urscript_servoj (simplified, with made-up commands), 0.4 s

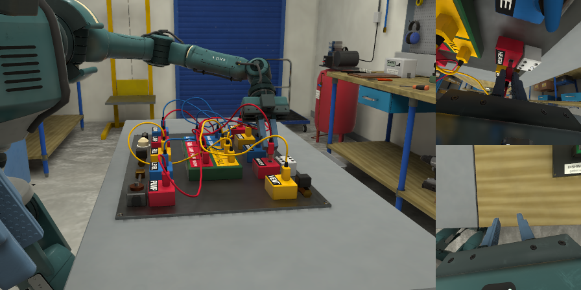R joints 145 110 -117 129 -87 95 0, 330 -401 202, 38 18 -91, 42 -91 0, 36. L joints 77 68 -87 86 -54 61 109, 500 302 80, 17 -65 -74, 97 25 0, 14. Torso joints 401. Base. Camera 486 -611 336, -12 95 -27, 99 12 0
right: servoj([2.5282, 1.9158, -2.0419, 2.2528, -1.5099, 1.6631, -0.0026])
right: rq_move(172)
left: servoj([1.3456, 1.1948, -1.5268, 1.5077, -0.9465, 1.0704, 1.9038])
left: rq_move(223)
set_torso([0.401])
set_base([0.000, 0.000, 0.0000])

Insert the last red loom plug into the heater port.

right: servoj([2.5281, 1.9148, -2.0424, 2.2527, -1.5099, 1.6626, -0.0019])
left: servoj([1.3063, 1.1825, -1.5323, 1.4901, -0.9405, 1.0384, 1.8681])
left: rq_move(255)
